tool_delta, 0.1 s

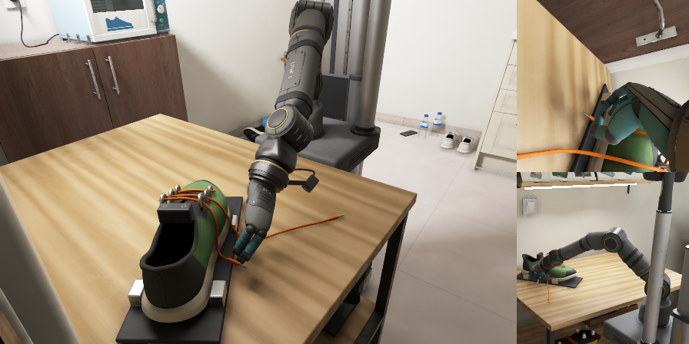R -43 363 392, -47 88 -8, -8 -14 -99, 6, tips 15 26 90, 15 52 91, 6 37 62. Base. Camera 1193, -2 48 87, 100 4 0

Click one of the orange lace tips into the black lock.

R500500500500500500501t500500500i500500500m500500500 B500500500
